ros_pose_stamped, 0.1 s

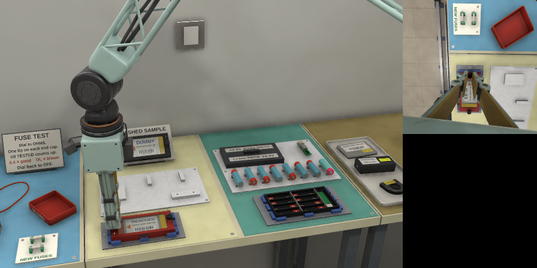R 323 -823 48, 0 0 -100, -80 -60 0, 13. Base. Camera 994 -158 768, -75 -47 -48, -53 85 -1
pose: {position: {x: 0.3232, y: -0.8229, z: 0.0480}, orientation: {x: 0.895, y: -0.447, z: -0.001, w: 0.001}}
gripper: {position: 0.0131}
base: {forward: 0.0000, left: 0.0000, turn_left: 0.000}

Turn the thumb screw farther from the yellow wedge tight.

pose: {position: {x: 0.3235, y: -0.8233, z: 0.0471}, orientation: {x: 0.888, y: -0.461, z: -0.001, w: 0.001}}
gripper: {position: 0.0094}
base: {forward: 0.0001, left: -0.0001, turn_left: 0.000}
